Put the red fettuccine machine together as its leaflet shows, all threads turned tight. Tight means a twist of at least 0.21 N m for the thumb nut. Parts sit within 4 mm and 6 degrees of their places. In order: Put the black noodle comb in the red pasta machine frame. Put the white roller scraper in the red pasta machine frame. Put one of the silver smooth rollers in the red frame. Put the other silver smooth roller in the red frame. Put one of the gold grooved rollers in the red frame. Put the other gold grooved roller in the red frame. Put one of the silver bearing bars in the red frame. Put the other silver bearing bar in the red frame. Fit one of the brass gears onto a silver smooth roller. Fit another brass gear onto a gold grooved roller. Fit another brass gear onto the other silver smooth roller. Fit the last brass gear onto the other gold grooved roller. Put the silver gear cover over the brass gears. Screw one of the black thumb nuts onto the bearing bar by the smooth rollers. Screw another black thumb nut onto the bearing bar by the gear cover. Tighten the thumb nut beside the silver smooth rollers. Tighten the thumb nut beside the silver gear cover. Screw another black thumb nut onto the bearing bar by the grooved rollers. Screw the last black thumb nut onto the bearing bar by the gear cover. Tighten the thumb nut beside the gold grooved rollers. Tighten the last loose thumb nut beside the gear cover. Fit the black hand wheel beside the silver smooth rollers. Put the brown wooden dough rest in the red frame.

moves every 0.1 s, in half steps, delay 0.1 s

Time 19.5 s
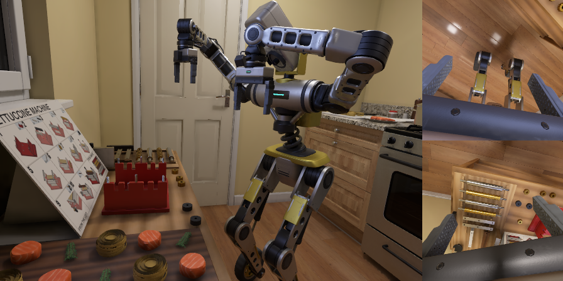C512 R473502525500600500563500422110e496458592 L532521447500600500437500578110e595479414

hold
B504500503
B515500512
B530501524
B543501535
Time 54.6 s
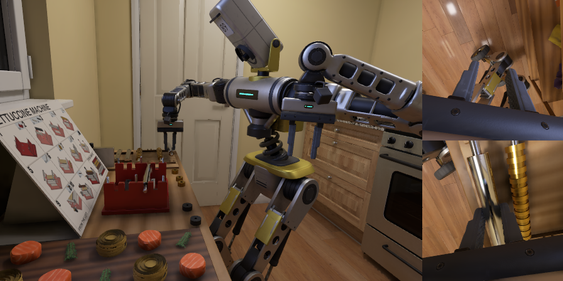C512 R458574526500600500403500475024e472510596 L555541394500600500405500530039e621513383

R487450420499504508500
R484460387498504511500e398516399
R486466370497504512500
R492470363496504515500
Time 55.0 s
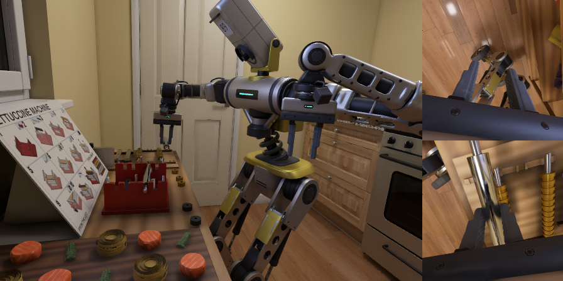C512 R455565507493600499403493477024e458513583 L555540394500600500405500530039e621513383

R497474361495502516500
R502476360494502522500
R506478360494502525500
R511480359495502526500e486476340
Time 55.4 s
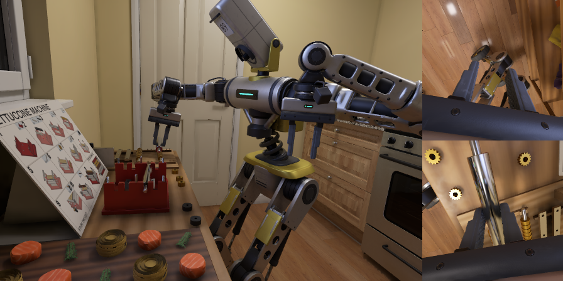C512 R455559478479598497404479480024e443514551 L555541394500600500405500530039e621513383

R515484361495500529500e503460345
R519490363493500533500e522466350
R524496366491500534500e538478358
R527506377491498532500
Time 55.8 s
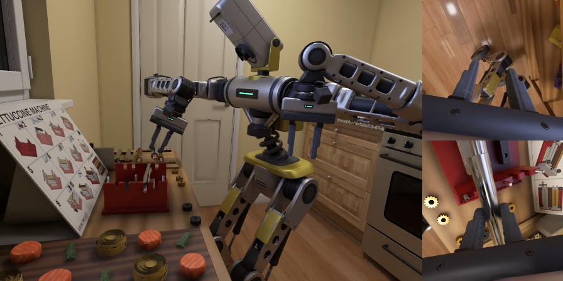C512 R459557448458591494411457483024e443508517 L555541394500600500405500530039e621513383

R525516391492498529500
R518526424494498525500
R511530454495498519500
R504520479496500511500
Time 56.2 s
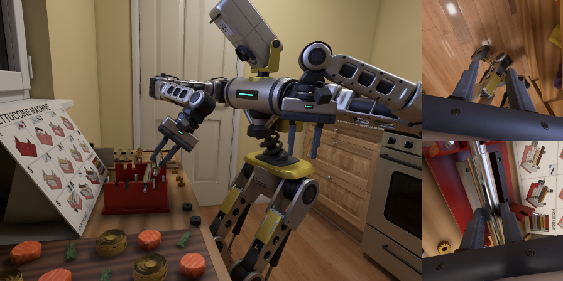C512 R463561427441580489422440485024e454508493 L555541394500600500405500530039e621513383

hold
hold
hold
R498508501
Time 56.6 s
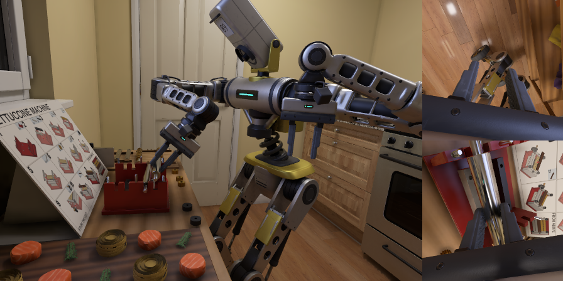C512 R464563426438578488423437486024e456509490 L555541394500600500405500530039e621513383

R497516502501500502500
R497524502
R501526502
R501526502
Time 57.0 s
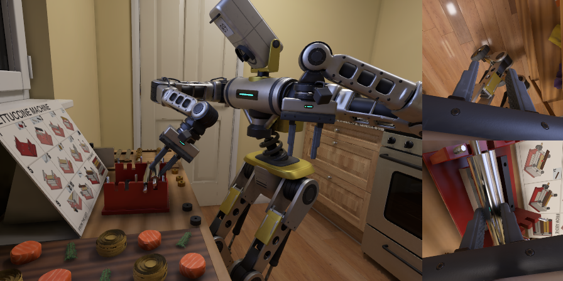C512 R463566426438578488424437486024e456511490 L555541394500600500405500530039e621513383

R500524500
R500512500
hold
R500502500
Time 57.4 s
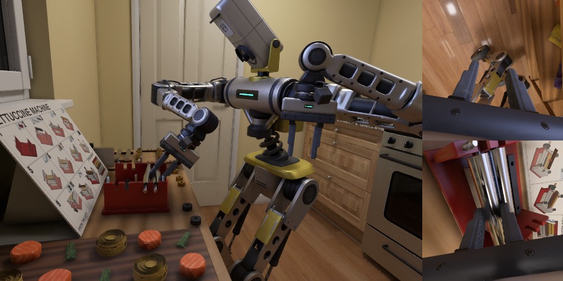C512 R463570426438577488424437485024e457513490 L555541394500600500405500530039e621513383

hold
R500504500500500497510
R500504500500500497507
R497502500500500500500
hold
R500500500
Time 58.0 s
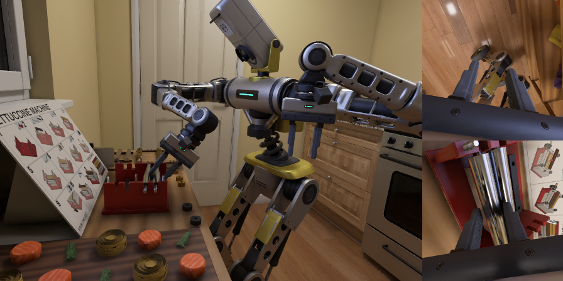C512 R464570426438578488424437485031e457513490 L555541394500600500405500530039e621513383

R511486502
R523468510500500497500
R524458542504498489500e484458522 Le500502500
R515458576510496480500e466448551
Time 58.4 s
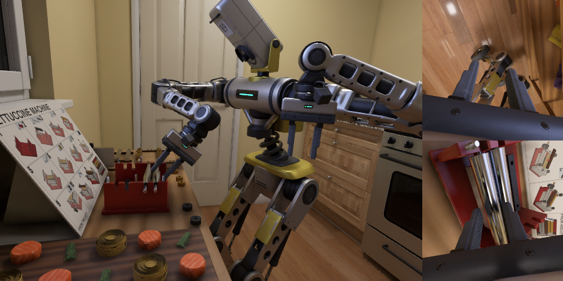C512 R466567427439578488423437485031e457511490 L555541394500600500405500530039e621513383

R497470608513494475500e451442588
R481484627515494474500e446458617
R472494635515496474500
R467500635513496475503
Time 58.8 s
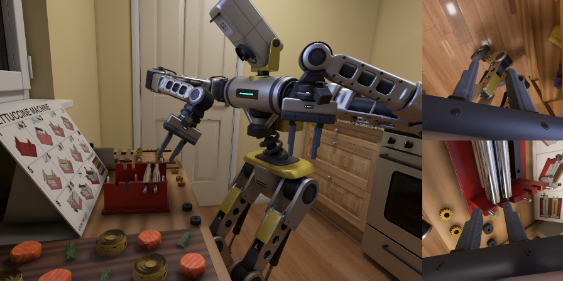C512 R466560448452588493415452477031e447501507 L555541394500600500405500530039e621514383

R464504635511498474500
R464506635509500476500
R462508635507500477500
R463510633505500476500
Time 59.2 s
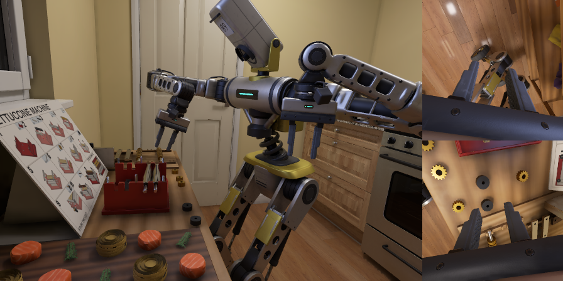C512 R458561477469595499409470473034e441502541 L555541394500600500405500530039e621514383

R463512633502502476500
R465512629500504477500
R471514620500504480500
R478518607498504481500
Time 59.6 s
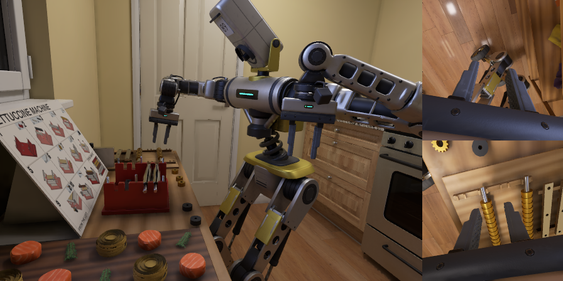C512 R450563505486599500405487473034e454506577 L555541394500600500405500530039e621514383

R488526580499502483500
R495528549502502486500
R499520521
hold
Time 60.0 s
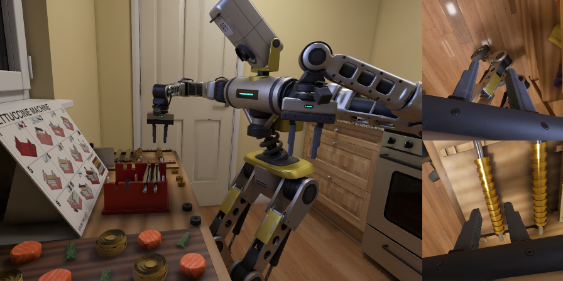C512 R447568523499600500403499475034e467509592 L555541394500600500405500530039e621514383

hold
R500500500
R500504500
R501522502
